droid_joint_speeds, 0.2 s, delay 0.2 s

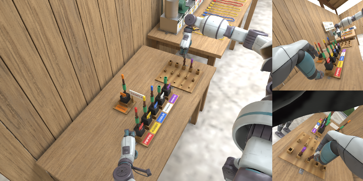R joints 60 56 -37 68 101 -93 -93, 669 -521 143, 0 0 -100, -6 100 0, 1, tips 21 41 153, 24 70 155, 9 55 84. L joints 6 84 -15 116 160 -25 -86, 540 319 215, 22 -52 -83, -59 60 -54, 68, tips 21 -14 153, 30 -102 155, 6 -102 155. Torso joints 520. Base. Camera 150 735 1242, 42 -52 -74, -82 -57 -7

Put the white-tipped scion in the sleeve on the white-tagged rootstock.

[-0.04, 0.23, 0.00, 0.58, 0.20, 0.08, 0.42, 1.00, 0.000, 0.000, 0.000, 0.000, 0.000, 0.000, 0.000, 0.005, -0.002, -0.05, 0.02, 0.04, 0.01, 0.05, 0.00, -0.04, 0.42, 0.000, 0.000, 0.000, 0.000, 0.000, 0.000, 0.000, 0.000, 0.000, -0.001, 0.000, 0.000, 0.00]
